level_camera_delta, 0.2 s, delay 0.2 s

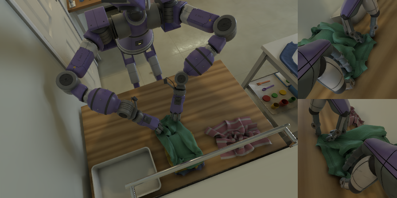R -62 857 312, 12 99 -4, 93 -13 -33, 17, tips 16 33 123, 21 65 125, 4 65 125, -12 65 122. L 44 856 379, -3 99 -13, 22 13 97, 16, tips 15 -34 123, 21 -65 126, 4 -65 125, -12 -65 122. Base. Camera 872, -10 86 50, 99 11 0

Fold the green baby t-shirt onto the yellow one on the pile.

R499504499500500501483t502520494i499487496m501494498r500495500 L500504500501500500501t500500500i500504499m500502500r500506500 B500500500
